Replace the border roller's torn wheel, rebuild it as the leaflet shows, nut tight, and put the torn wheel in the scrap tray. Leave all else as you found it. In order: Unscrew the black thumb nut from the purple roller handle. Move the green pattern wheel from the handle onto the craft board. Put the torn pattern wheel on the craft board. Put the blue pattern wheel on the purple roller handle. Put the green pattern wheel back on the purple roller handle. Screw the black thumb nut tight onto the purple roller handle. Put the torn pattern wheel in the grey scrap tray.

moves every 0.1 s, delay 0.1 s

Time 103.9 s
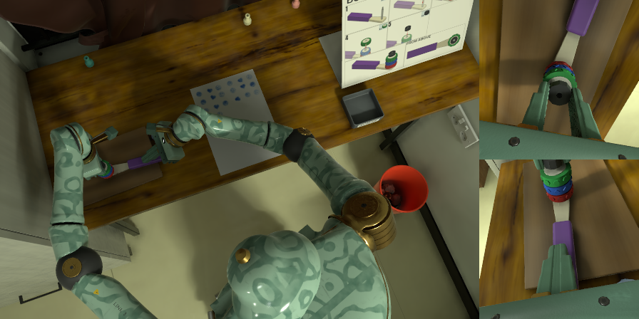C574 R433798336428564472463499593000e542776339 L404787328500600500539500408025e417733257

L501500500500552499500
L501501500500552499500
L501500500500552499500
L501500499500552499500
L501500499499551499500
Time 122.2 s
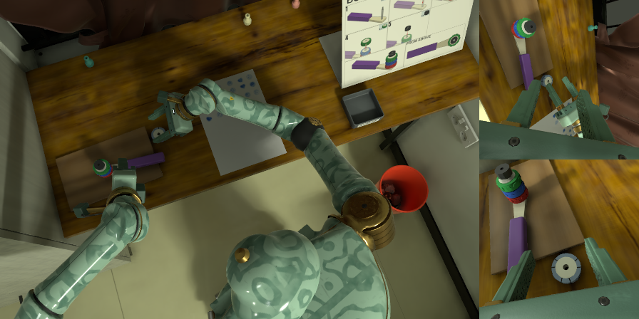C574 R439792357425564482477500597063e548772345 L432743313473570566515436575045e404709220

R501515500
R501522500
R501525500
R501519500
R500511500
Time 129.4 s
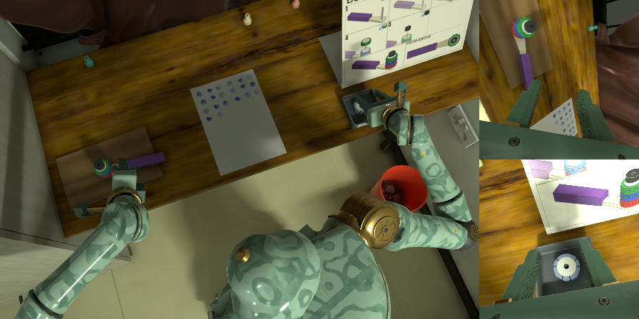C574 R596784381476565573595500531050e640770279 L432743313473570566515436575045e404709220

R502453494
R502458494
R502469495
R501480497
R501490499
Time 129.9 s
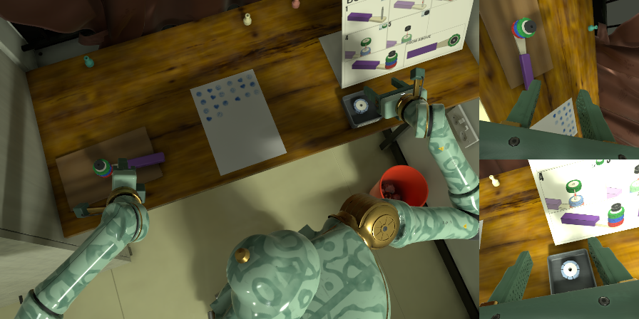C574 R596760377477565573595500531070e644761286 L432743313473570566515436575045e404709220

hold
hold
R500500500
hold
hold
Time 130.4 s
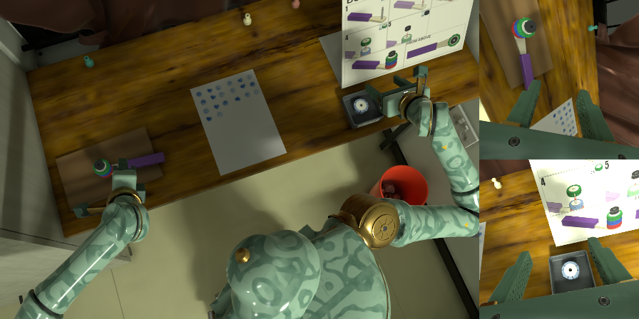C574 R597758377477565573595500531070e645760287 L432743313473570566515436575045e404709220

hold
hold
hold
hold
hold
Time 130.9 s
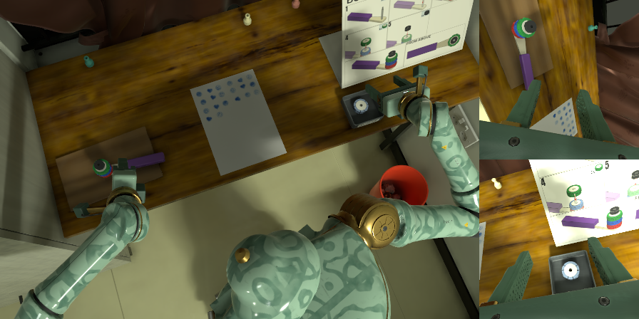C574 R597758377477565573595500531070e645760287 L432743313473570566515436575045e404709220

done
